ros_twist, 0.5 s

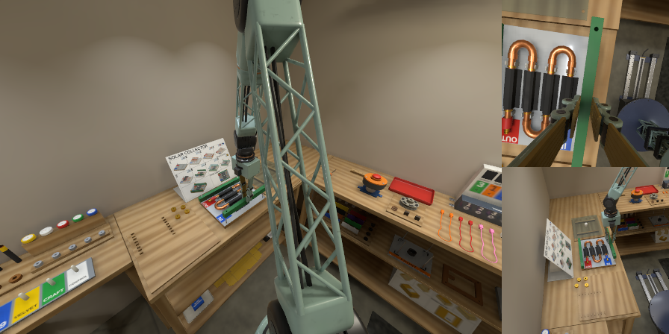R 561 -341 123, 0 -2 -100, -100 2 0, 21. Base. Camera 43 147 759, 60 -60 -53, -71 -71 0

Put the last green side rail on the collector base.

twist: {linear: {x: 0.001, y: 0.009, z: -0.014}, angular: {x: 0.00, y: 0.00, z: 0.00}}
gripper: {position: 0.000}
cmd_vel: {linear: {x: 0.000, y: 0.000}, angular: {z: 0.000}}
